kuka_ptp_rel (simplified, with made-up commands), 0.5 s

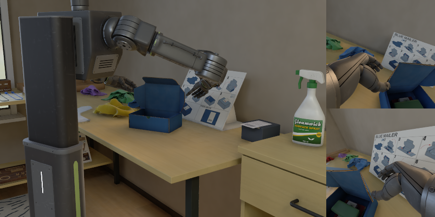R joints 54 50 -70 83 116 -28 9, 589 -151 171, -10 78 -62, 99 13 1, 40, tips 13 13 104, 18 65 106, 3 66 105, -11 66 102, -23 67 92. L joints 67 63 -101 110 162 17 -17, 533 155 177, 21 -82 -53, -97 -25 -1, 40, tips 13 -13 104, 18 -65 105, 3 -66 105, -10 -67 102, -23 -68 92. Torso joints 795. Base. Camera -927 -1033 478, 81 55 -21, 56 -83 0

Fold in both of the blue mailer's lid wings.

R: PTP_REL {A1 2.94, A2 -5.74, A3 0.16, A4 -8.59, A5 0.02, A6 -7.97, A7 -6.94}
L: PTP_REL {A1 14.66, A2 -11.05, A3 -15.51, A4 -14.32, A5 -6.29, A6 -15.45, A7 5.38}
L: GRIP(40.3)
